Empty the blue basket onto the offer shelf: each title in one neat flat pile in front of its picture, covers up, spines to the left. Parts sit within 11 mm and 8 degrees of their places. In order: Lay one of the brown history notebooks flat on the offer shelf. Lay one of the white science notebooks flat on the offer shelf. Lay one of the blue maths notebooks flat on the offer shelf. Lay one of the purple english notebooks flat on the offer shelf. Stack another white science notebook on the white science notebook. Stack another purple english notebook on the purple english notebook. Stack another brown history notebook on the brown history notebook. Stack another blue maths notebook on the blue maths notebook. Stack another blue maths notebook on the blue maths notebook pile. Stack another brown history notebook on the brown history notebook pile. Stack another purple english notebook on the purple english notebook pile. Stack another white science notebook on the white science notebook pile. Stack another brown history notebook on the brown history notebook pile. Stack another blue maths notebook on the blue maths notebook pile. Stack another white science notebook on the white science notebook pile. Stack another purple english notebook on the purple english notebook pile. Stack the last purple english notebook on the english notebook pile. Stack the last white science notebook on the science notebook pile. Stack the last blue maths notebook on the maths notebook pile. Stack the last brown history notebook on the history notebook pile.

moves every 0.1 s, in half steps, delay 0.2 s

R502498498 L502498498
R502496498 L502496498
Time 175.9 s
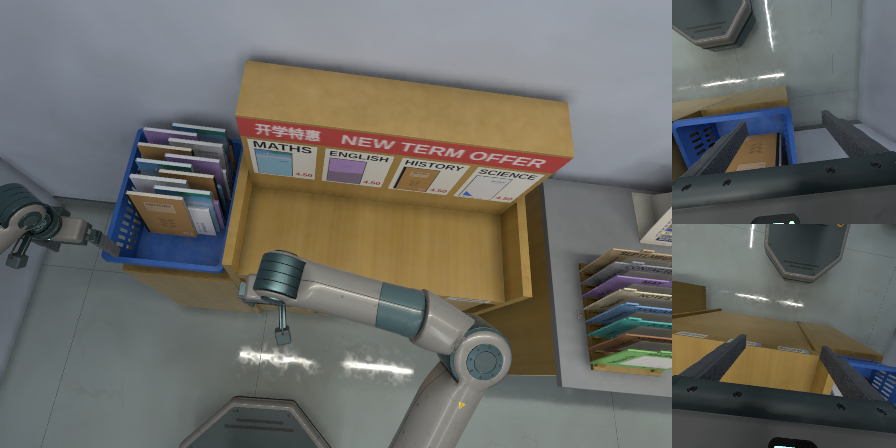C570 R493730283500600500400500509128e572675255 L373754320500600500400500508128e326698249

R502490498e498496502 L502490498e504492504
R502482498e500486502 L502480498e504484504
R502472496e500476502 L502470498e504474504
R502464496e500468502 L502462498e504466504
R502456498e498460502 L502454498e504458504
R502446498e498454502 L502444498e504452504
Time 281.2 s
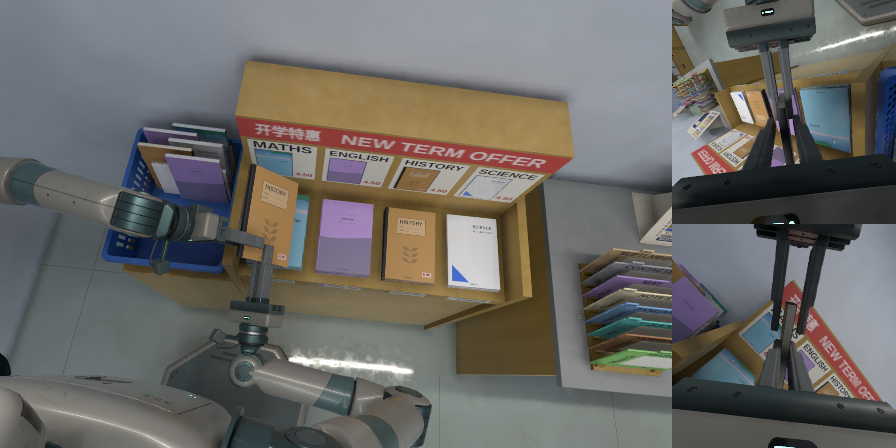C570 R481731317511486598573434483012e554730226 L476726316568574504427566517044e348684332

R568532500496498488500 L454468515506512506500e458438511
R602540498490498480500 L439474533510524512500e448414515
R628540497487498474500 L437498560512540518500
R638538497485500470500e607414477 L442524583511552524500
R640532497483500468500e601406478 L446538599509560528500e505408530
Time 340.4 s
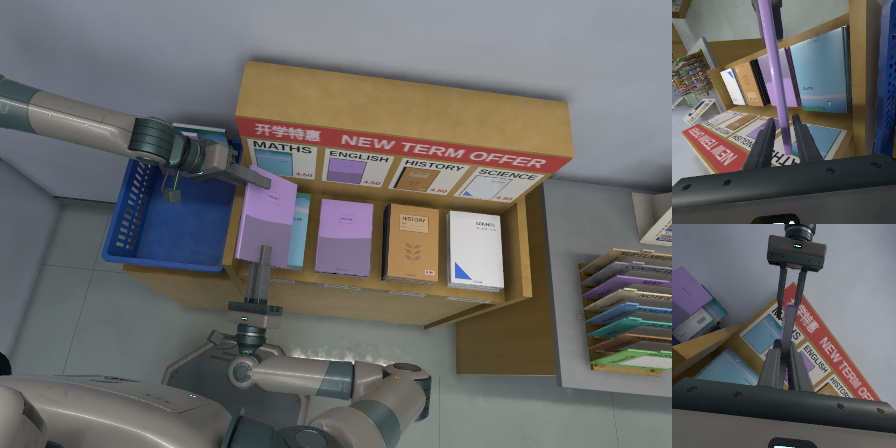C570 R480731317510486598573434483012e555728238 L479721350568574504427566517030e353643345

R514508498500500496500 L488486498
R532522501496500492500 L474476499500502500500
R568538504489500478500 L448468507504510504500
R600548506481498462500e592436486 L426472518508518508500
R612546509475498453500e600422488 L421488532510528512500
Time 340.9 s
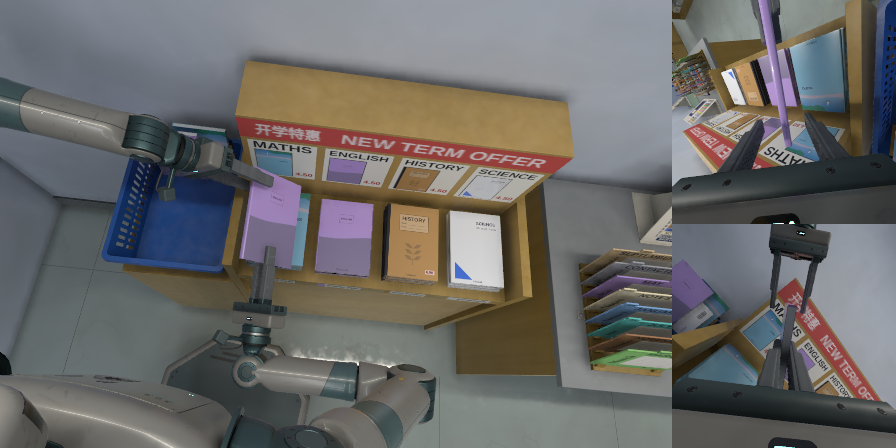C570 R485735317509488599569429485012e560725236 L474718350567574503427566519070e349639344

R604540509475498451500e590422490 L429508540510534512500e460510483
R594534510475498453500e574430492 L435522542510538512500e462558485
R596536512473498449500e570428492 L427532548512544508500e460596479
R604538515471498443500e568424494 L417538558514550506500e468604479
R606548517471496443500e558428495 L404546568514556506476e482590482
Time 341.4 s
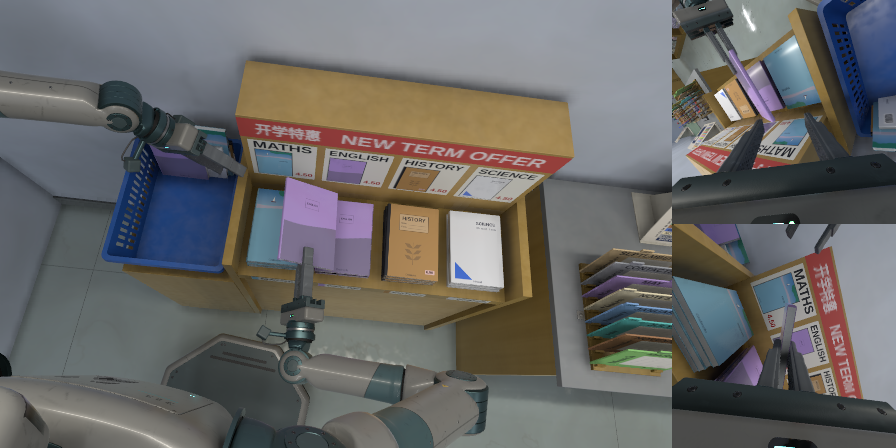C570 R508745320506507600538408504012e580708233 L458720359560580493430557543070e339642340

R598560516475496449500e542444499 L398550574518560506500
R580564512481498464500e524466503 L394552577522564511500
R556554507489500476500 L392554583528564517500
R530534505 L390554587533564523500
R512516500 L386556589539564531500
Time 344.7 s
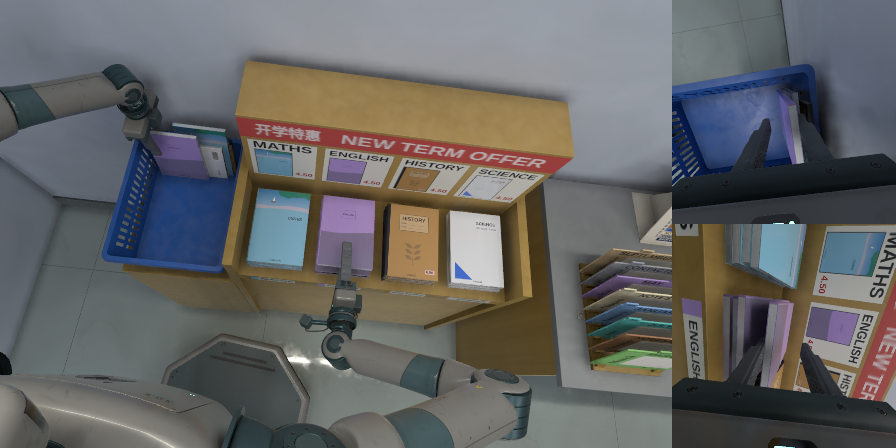C570 R530764324510539592504408538058e591692235 L400771400500600503511497599046e350665341

R493502458472500503500 L498500498498500500460
R493500446
R491498444496498502482 L500494498
R487496454504496500500 L500480494
R481492472512494500500 L498460488
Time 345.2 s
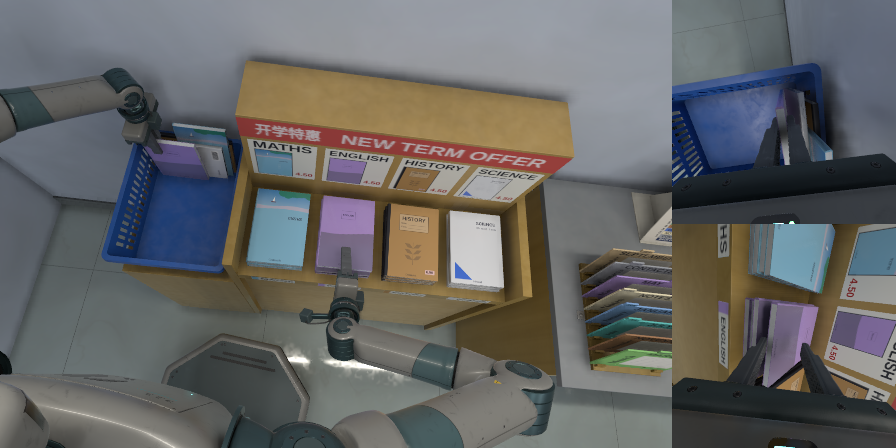C570 R529765316508561579506421561058e595686234 L400772400500600501511499599012e350665341

R463486477522488503500 L499424478
R447480475532482507500 L497394466e452436495
R435476470540476511500e491522472 L495370460e444424495
R433474468542470515500 L495362454e444422487
R433476470542468517500 L499362452498500498500e452428487
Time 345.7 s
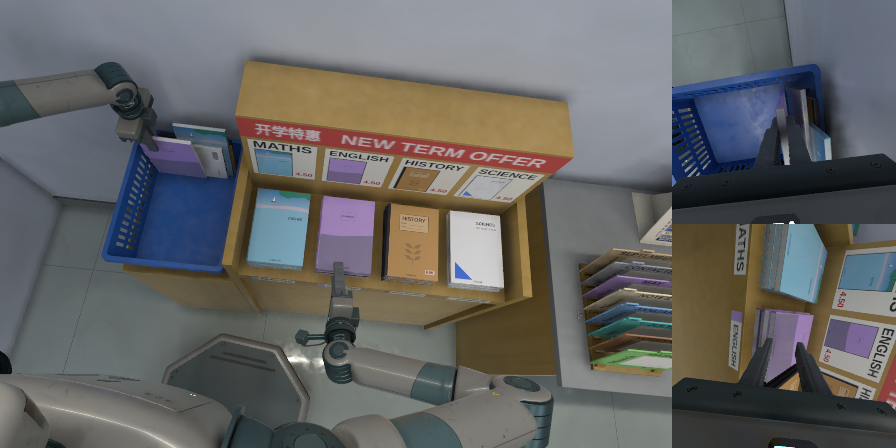C570 R522763309500549587504413549040e594690228 L399758396500600502511498599012e341655339

R437478474542466519500 L507364450494498496500e464430489
R441478479544468521500 L521370443486494494500
R444476483544468521500 L538380433478490491500
R446478483544472519500 L556404419470486489500
R448478487544476515500 L572432408462482485500
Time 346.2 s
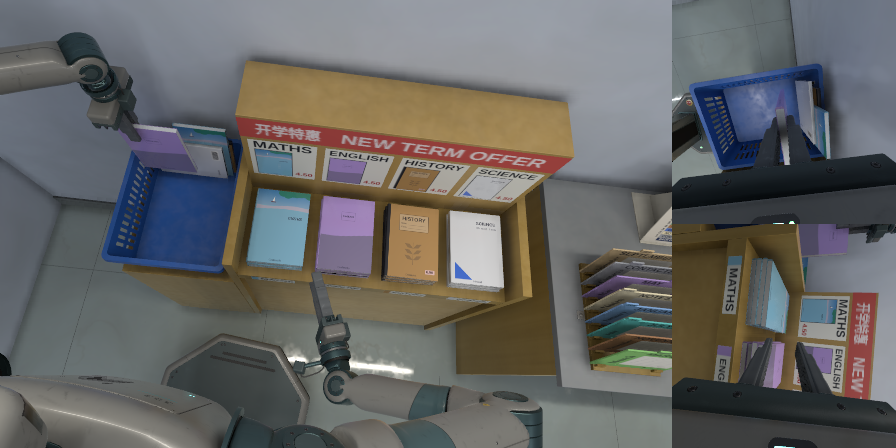C570 R508758304473517595508402519040e591696224 L401728384502600498509502600012e332640337

R448478489546482511500 L587466398454478483500
R450478491546486507500 L597492390451476479500e534530517
R450476495548492503500 L603506386449474479500e530544513
R452476497548494501500 L605508387449474479500e530554511
R450476499548496497500 L607508387447474479500e532566509
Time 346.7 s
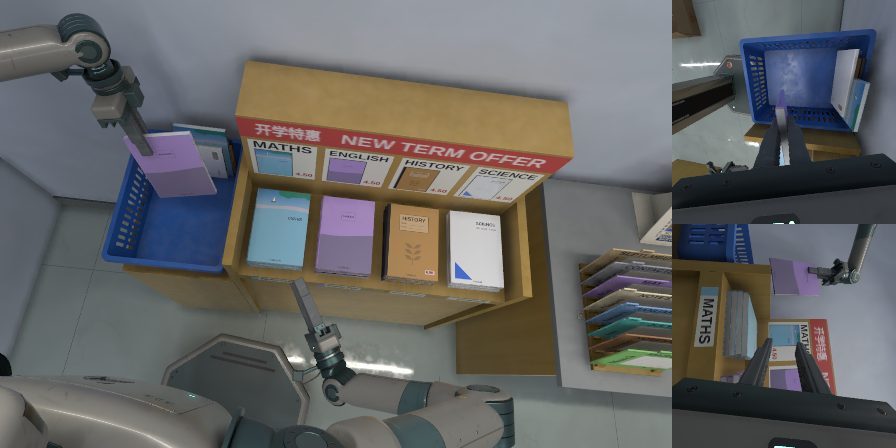C570 R496753302458481589517402487040e582707229 L418718363516594469496532595012e337642339

R452476501548498495500 L605508387447474479500e528570505
R452476505548498493500 L603506390447474477500e524570501
R452478505544496493500 L597506398451476479500e518574494
R462480505534496495500 L576502422460480483500e518564494
R472486501524498497500 L553500445472486489500
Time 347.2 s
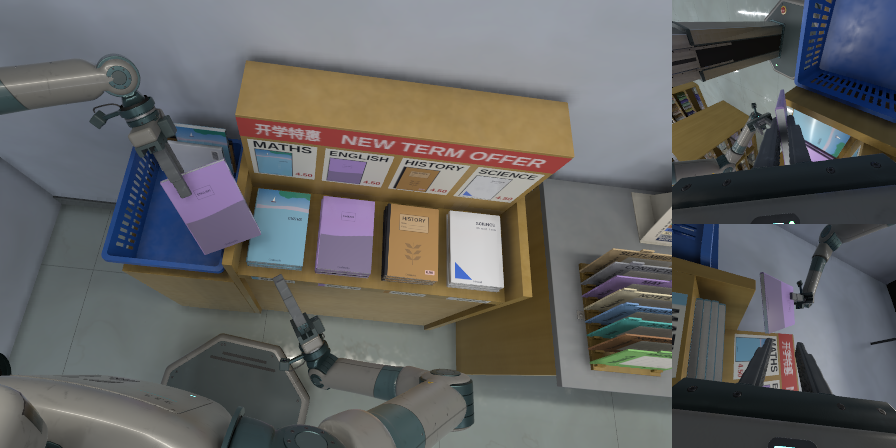C570 R485748302454451574515414452040e569718237 L442721339539571441487568572012e342657339

L531498471
L514498484494496496500
hold
hold
hold
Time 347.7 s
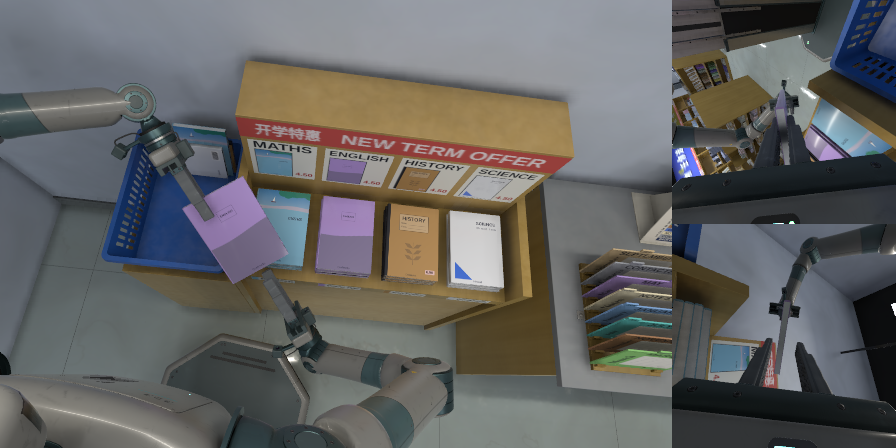C570 R481746303452442566514421441040e565720240 L451722329548558434486579560012e343663339

hold
L500496498498500498500
hold
R500500498
hold
hold
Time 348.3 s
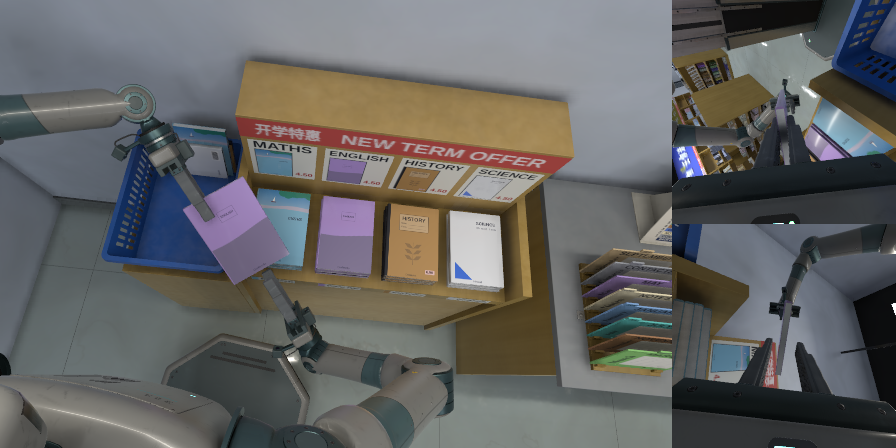C570 R481746303452442566514421441040e565720240 L451721329548557434486580559012e343663339

R500498498
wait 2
R486482518
R469464539502500498500e497492534
R459450553
R459452553 L498498500
R473466533
R488482514500498500460
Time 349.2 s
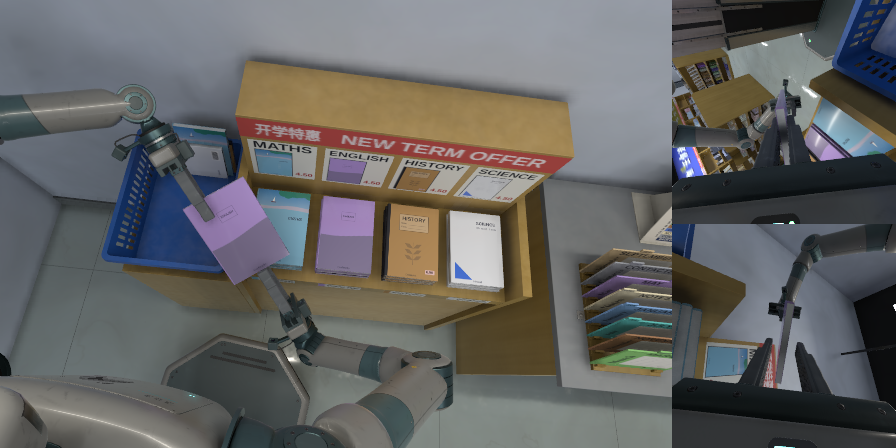C570 R476740310452442566513421440040e564719246 L451722329548557434486580559012e343663339

hold
hold
hold
R500498498 L500498498500500500518
hold
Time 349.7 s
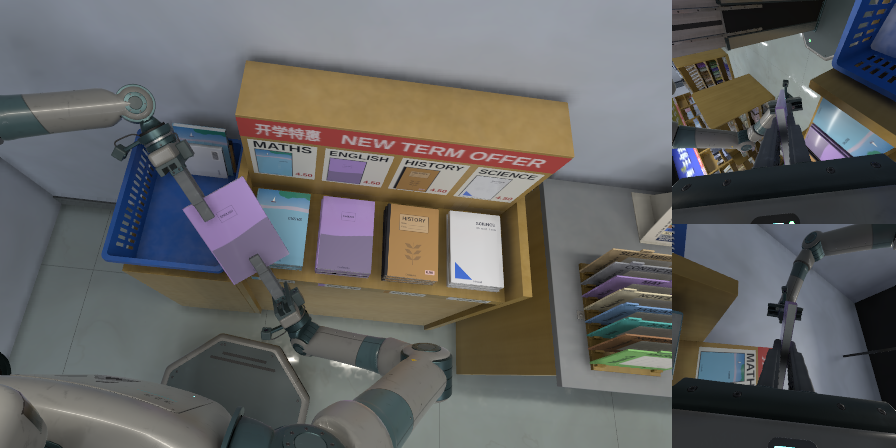C570 R473737313451443566514421441012e564718247 L451721329548557434486580559012e343663338

hold
hold
R500498496 L498498500500500500540
R508506490500502502500 L490490510
R522514483496504502500 L479482526502500500500
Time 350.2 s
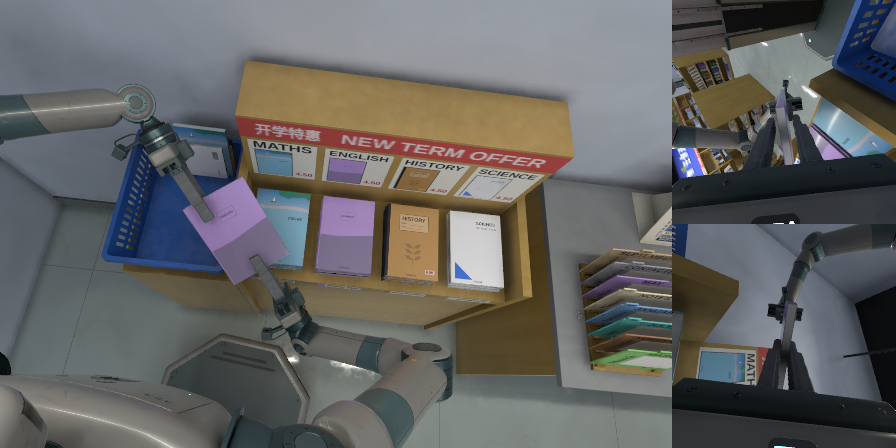C570 R474738313451443566514421441012e564718247 L451721330548557434486580559059e343663339

R549524479486512502500 L461480555510500506500
R571530480476518499500e539484451 L444492581520502512500
R588530488464526501500e551474441 L433520606534506519500e506454512
R598526500456532501500e557464439 L427550620547510523500e512456514
R600522512452534501500e557460441 L425570630557514525500e514464512
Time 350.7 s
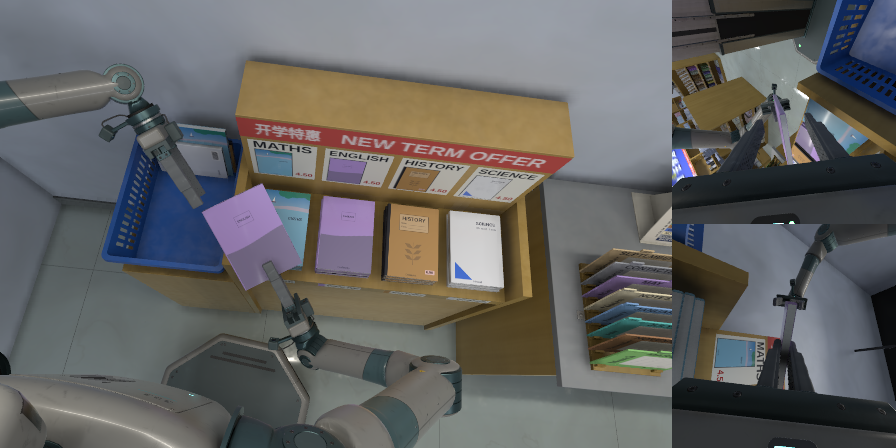C570 R485743310459453578508413452012e571716238 L442720344544567440483572567070e342657339

R600518518454534501500e553456451 L423578632561514526470e512472510
R597514524454534501500e549456461 L423578634561510528500e510478506
R597512530454536501500e543454471 L421576636559504529500e512482508
R595512536454536501500e538454483 L421574638555498535500
R595514540456534501500e534456495 L421572634551492539500
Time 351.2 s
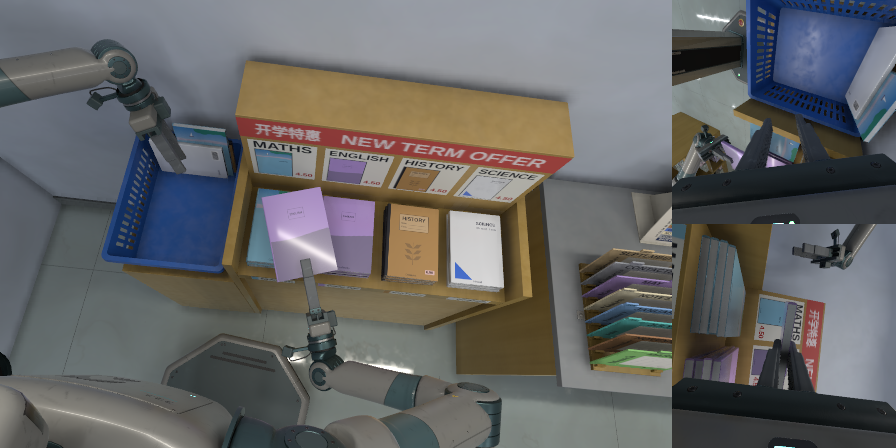C570 R508748315484489598500401489012e583706227 L425737374524593473479532592040e344651341

R589526538458530501500 L429574618543488537500
R581536532464526501500 L442574595535490531500
R563536522476520501500 L463564561524494521500
R544528511486512502500 L479548532514498512500
R522516505494506500500 L492526510
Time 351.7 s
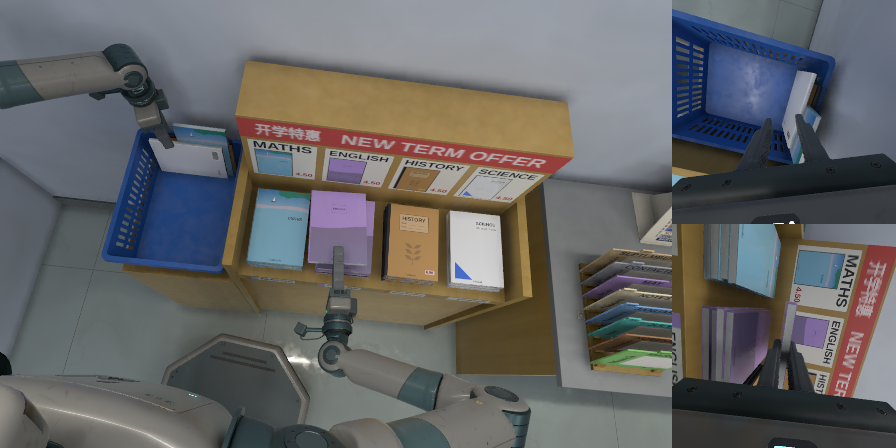C570 R527755323507521597502402521012e589698226 L410753398501600502469498595040e351653344

L498510498504500502500
hold
hold
hold
hold
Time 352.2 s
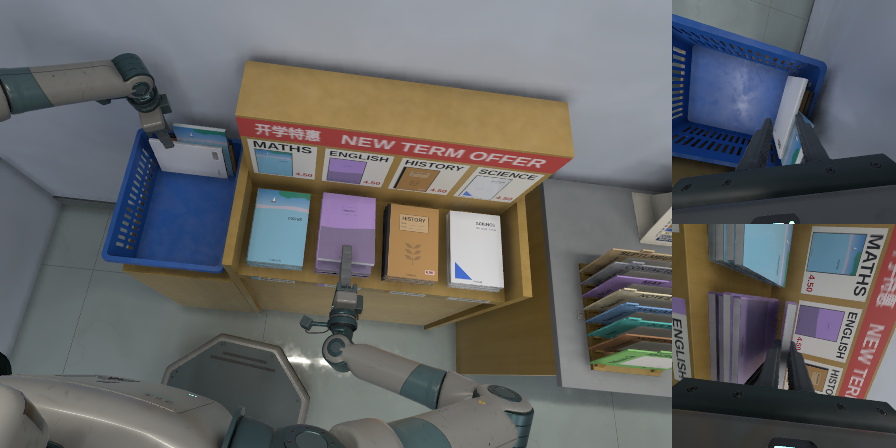C570 R530758324510525596502403524012e589698227 L409757400498600505469494595040e353654344

R498496498
L498498498
R496496498
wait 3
R500504498 L476508507500516500500
R500510500 L452518517500534500500
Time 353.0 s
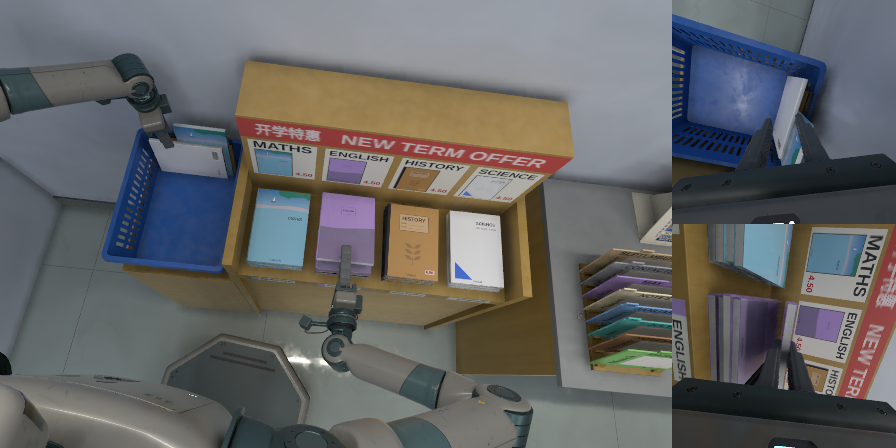C570 R530758324510525596502403524012e589698227 L409757400498600505469494595040e352654344

R498510500 L423530530498552500500
R498504500502500500540 L411538534498560500500e484526490
R498500498502500500540 L415556530500550500500e492536490
R500500498498500500532 L433570522502534500500e506546492
R500504496480500502500 L460578511
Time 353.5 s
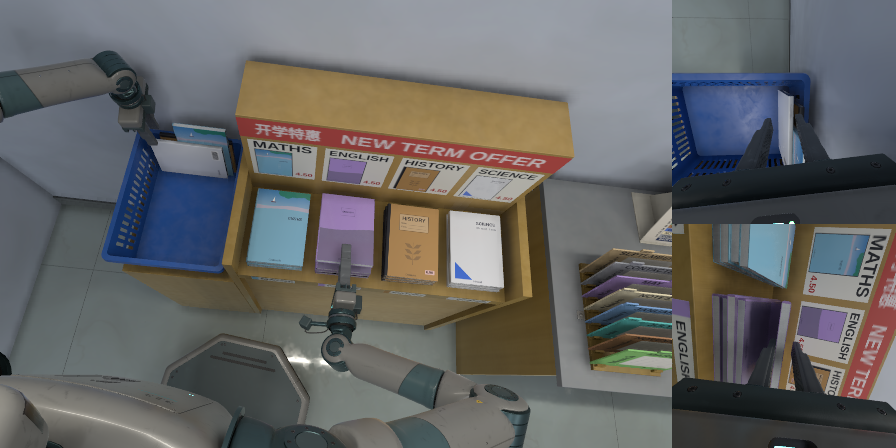C570 R530760324509524597503403524053e588699227 L394764406500600504504496600040e348659342

R500508494460500503500e523460523 L480572506
R500510490446500505500e529446533 L492560498
R496510484444500507500e527446537 L496548490500500500500
R495506470456500505500 L498532480
R491502458472500503500 L501518472
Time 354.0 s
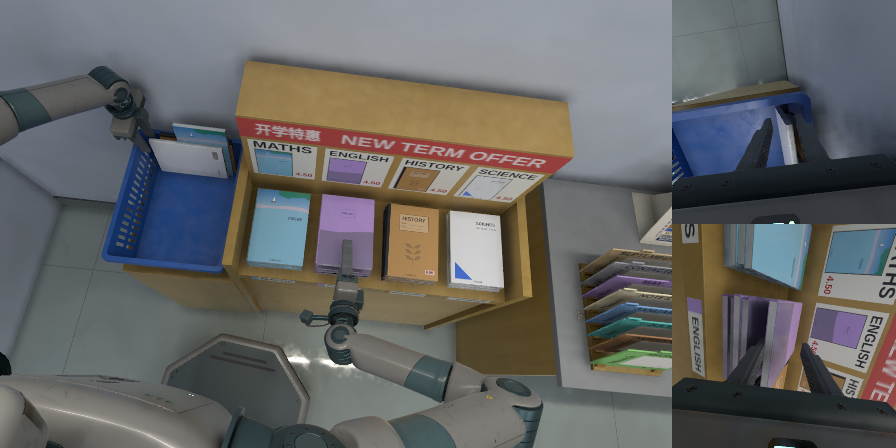C570 R530762323509550586505414550059e593691231 L389780407500600504511496599040e352669340

R493500446486500502500 L519514472502500500500
R493496444496500502481 L539518477
R491494456 L550520483
R487494472504500504500 L546518489
R476488481510502508500 L530510495
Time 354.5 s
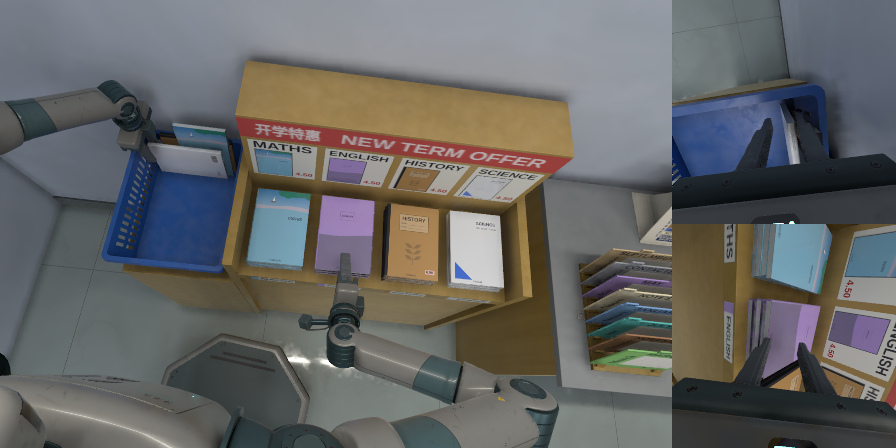C570 R528762312508561579507421561040e595688228 L394785402501600505511495599040e353672340

R464480481514504512500 L514504498500500500460
R457474477518506512500 L500500498
R455472475520508512500
R455472475522510511500
R457474477522510509500 L500494496
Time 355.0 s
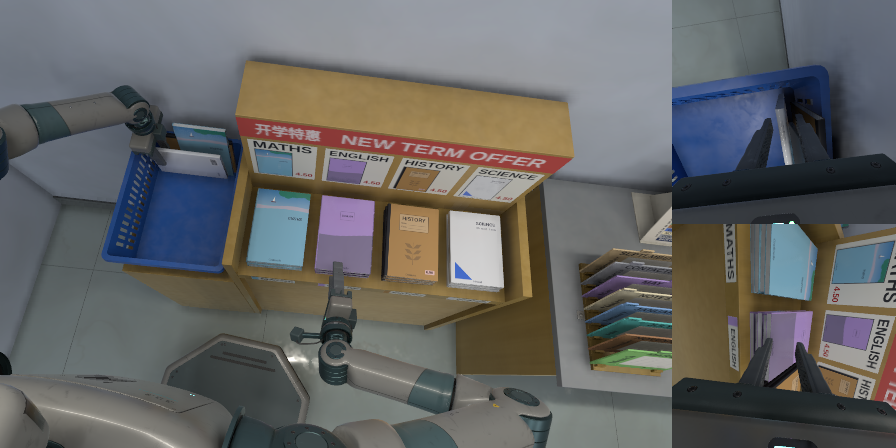C570 R522758309506554584514417553040e593691225 L398787402500600505511495599040e356673340

R458474479522512509500e464552495 L498480490
R462474483524512507500e462552497 L498460480
R464472487526512509500 L495424462e444438501
R466474489526510509500 L493392442e422416496
R468472493526510509500 L492368430e414408490
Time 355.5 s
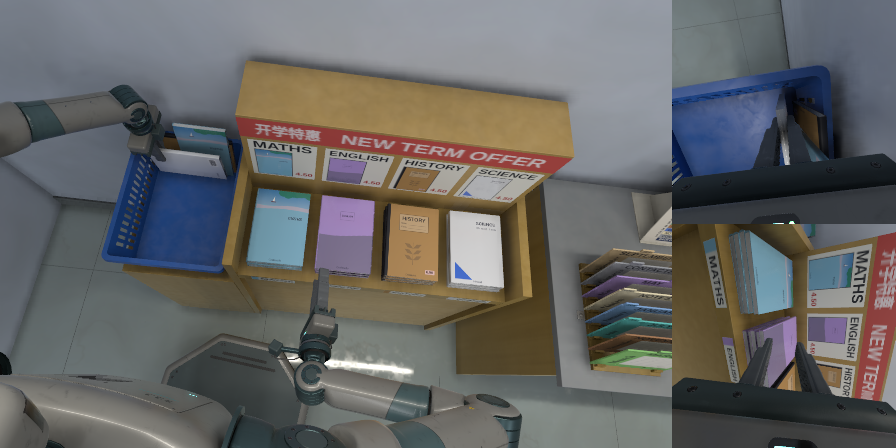C570 R512752304510538592525410535040e584705222 L398781399500600505511495599012e351668340

R468474493524508509500 L494360422e416412482
R466474495524506511500 L500360422500506496500e419420474
R466476495524502513500 L508366420504514494500e425424470
R464476495522500517500 L526376417512532488500
R464476495522498517500 L548388413520550482500
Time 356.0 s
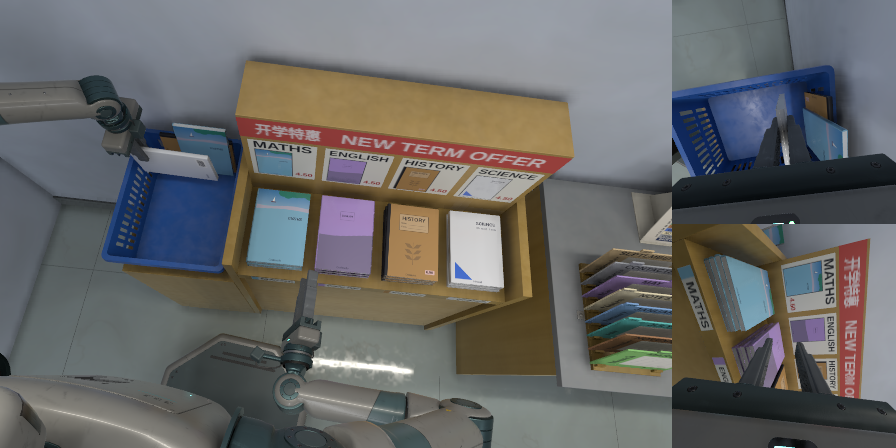C570 R505747303513521597534407516040e577714221 L397752383501600507514493599012e331648336

R462476495520494518500 L574404416527564479500
R462476495520492520500 L598418424529572477500
R460476497519490522500 L624440439531572477500e500494500
R460478499517490524500 L645456452531572477500e526502519
R460478499517488526500 L659468458529570475500e547512531
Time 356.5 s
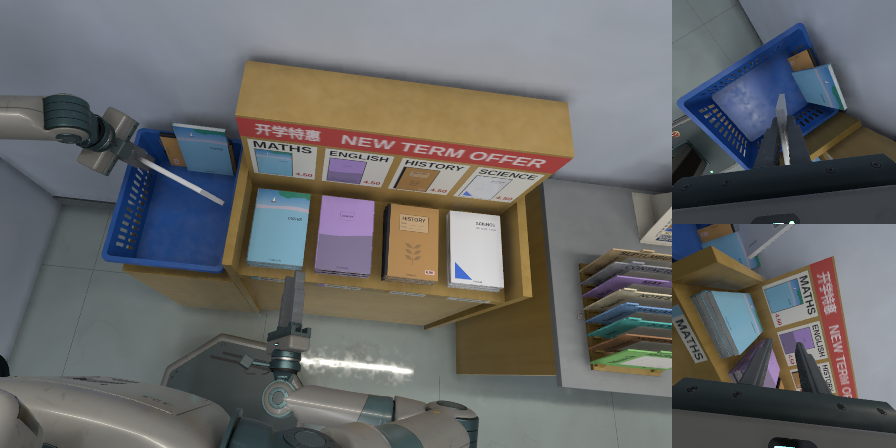C570 R496741303507507599547412503040e572718220 L414731366523595522554469578012e321641329

R460478497517488526500 L663472458529570475500e557518535
R458478497517488526500 L663474458529570475500
R458476497517490526500 L663472456531570477500
R458476497515492524500 L659472456531568477500
R462478497515494524500e476520517 L649474458529562477500
